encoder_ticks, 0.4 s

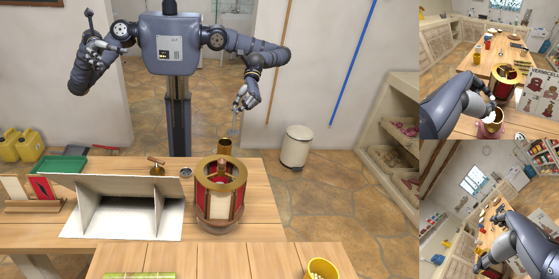R joints 35 38 -11 137 -139 64 -69, 514 -125 529, 41 91 -9, 91 -41 -2, 96, tips 15 -12 123, 21 106 124, 4 106 125, -13 107 122, -28 104 102. L joints -1 78 3 129 55 -51 90, 505 304 340, 34 -59 -74, -87 -50 0, 2, tips 15 -34 124, 16 -57 126, 7 -45 63, -10 -42 56, -22 -42 51. Torso joints 816. Camera 1346 200 787, -82 1 -57, -2 100 3
2442,2477,1926,3603,461,2781,1258,96,15,-12,123,21,106,124,4,106,125,-13,107,122,-28,104,102,2037,2930,2081,3515,2669,1464,3073,2,15,-34,124,16,-57,126,7,-45,63,-10,-42,56,-22,-42,51,816

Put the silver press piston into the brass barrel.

2440,2478,1927,3605,462,2781,1258,96,15,-12,123,21,106,124,4,106,125,-13,107,122,-28,104,102,2219,2816,1908,3502,2586,1379,3070,0,17,-48,119,19,-44,121,7,-45,63,-10,-42,57,-21,-42,51,817
